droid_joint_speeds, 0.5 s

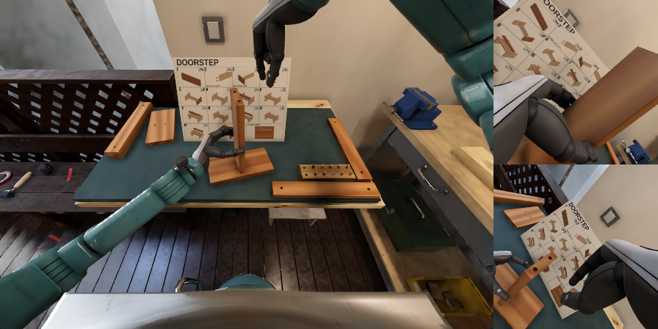R joints 105 23 -64 100 74 -94 48, 489 -41 355, 0 0 -100, 90 43 0, 6, tips 15 32 125, 15 61 125, 6 44 74. L joints 24 34 -44 116 -10 -18 136, 498 29 165, 26 -97 0, -97 -26 1, 68, tips 13 -6 124, 21 -89 125, 4 -89 125. Torso joints 334. Base. Head 0 52. Camera 135 0 508, 62 0 -78, 0 -100 0

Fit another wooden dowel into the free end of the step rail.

[-0.17, 0.79, 0.23, 0.41, 0.28, 0.02, -0.34, 0.93, 0.000, 0.000, 0.000, 0.000, 0.000, 0.000, 0.000, 0.000, 0.000, 0.00, 0.00, 0.00, 0.00, 0.00, 0.00, 0.00, 0.44, 0.003, 0.001, 0.002, 0.000, 0.000, 0.000, 0.000, 0.000, 0.000, 0.000, 0.000, 0.000, 0.000, 0.00, 0.00]
